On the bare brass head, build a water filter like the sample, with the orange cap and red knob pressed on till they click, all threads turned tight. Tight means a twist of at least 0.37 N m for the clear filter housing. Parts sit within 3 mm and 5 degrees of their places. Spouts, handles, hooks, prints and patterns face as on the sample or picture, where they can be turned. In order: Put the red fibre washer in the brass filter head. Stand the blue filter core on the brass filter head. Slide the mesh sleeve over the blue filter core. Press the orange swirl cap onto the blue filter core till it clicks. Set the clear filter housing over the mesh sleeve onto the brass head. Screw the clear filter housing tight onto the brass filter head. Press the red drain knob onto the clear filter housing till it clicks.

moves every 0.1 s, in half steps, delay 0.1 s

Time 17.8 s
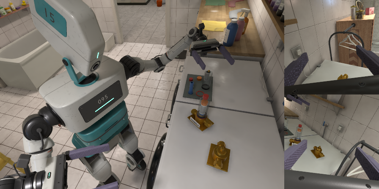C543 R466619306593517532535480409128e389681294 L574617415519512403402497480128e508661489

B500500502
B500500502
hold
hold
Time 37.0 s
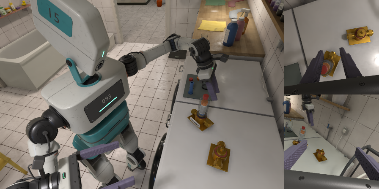C543 R475619308590516540542480412128e399681290 L573652406537591483457501410043e528620486

L490506607501488498500
L490510607501488498500
L490512607500488500500
L490516607500488500500
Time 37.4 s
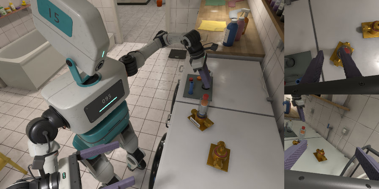C543 R475619308590516540542480412128e399681290 L571653429540591486465501406043e510621502

Re499500502 L492524605500486500500e410510548
L493530604501486498500e412512542
L492538601499484497500e410510533
Re499500497 L490548597499482497500e411510524
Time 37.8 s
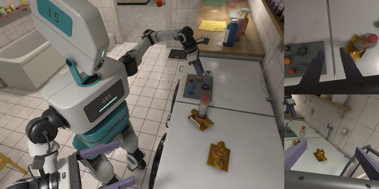C543 R475619308590516540542480412128e399681290 L569659452542590490475501403043e489623511

Re497500501 L492560586499482497500e421510517
Re498498503 L495572576499480497500e433508510
L495582562501480498500e448508506
L496584541501482498500
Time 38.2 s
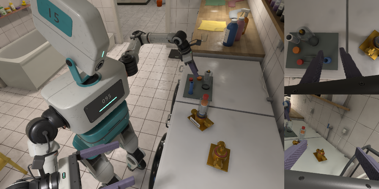C543 R475619308590517540542480412128e399681290 L567673470544590495490500401043e474625514

L498574525498484499500
L499556512498488499500
L499534504
hold
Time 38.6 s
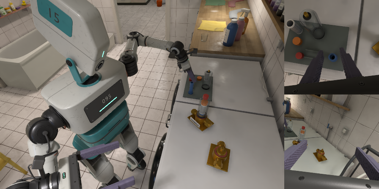C543 R475619308590517540542480412128e399681290 L567687475545589499500499400043e472625514

L500502500
hold
hold
L500518500500500500494
L500536500
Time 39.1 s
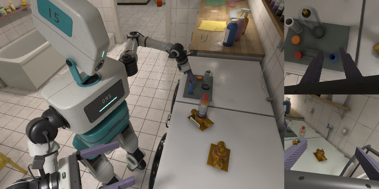C543 R475619308590517539542480412128e399681290 L567689475545589500500500400043e472625514

L500544500e507510497
L500544500500498500500
L500536500
L500526500
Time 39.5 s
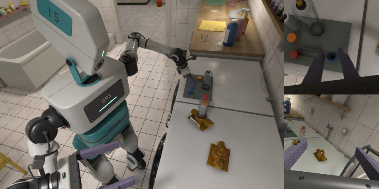C543 R475619308590517540542480412128e398681291 L567698475545589500501500400037e473626514

L500514500
hold
hold
L500500500500500500479
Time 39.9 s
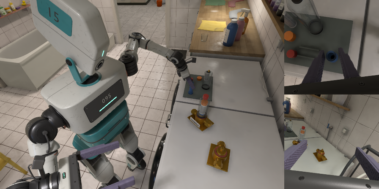C543 R475619308590516540542480412128e398681291 L567701475545589500501500400037e473626514

hold
hold
hold
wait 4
L500478500
